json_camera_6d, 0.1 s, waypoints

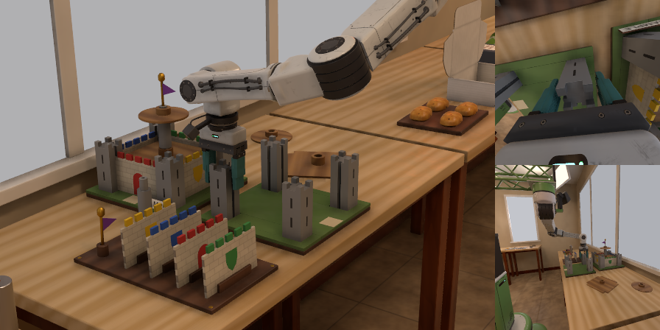R -51 32 1808, 2 93 36, -80 -20 56, 66. Base. Camera 771, -2 -93 -35
{"arm": {"position": [-0.051, 0.032, 1.808], "rotation": [-0.596, 0.298, -0.745, -0.802, -0.196, 0.564], "gripper": 0.066}, "base": [0.000, 0.000, 0.000]}

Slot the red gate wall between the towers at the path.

{"arm": {"position": [-0.051, 0.022, 1.804], "rotation": [-0.597, 0.296, -0.745, -0.802, -0.199, 0.564], "gripper": 0.066}, "base": [0.000, 0.000, 0.000]}
